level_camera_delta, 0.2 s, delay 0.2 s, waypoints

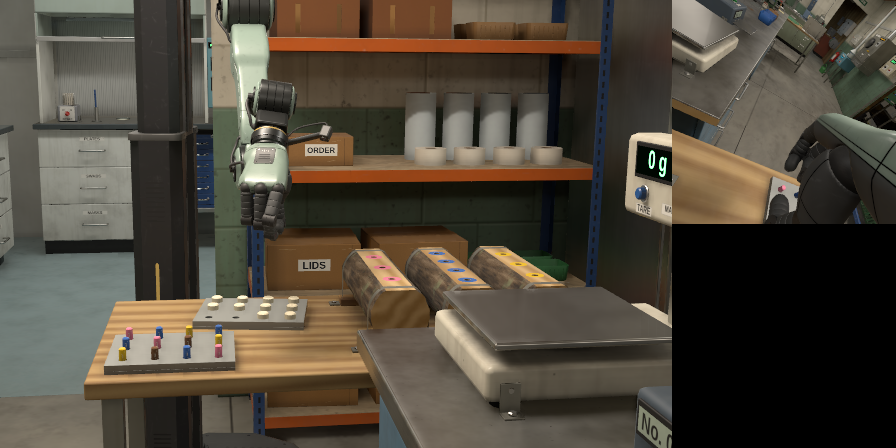R -104 303 1480, 1 100 1, -11 1 -99, 20, tips 22 27 129, 23 81 130, 8 52 89, -14 49 80. Base. Camera 1302, 0 18 98, 100 -1 0

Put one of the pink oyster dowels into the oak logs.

R464531469499510501495t500505500i500499500m500500500r500500500 B499500500
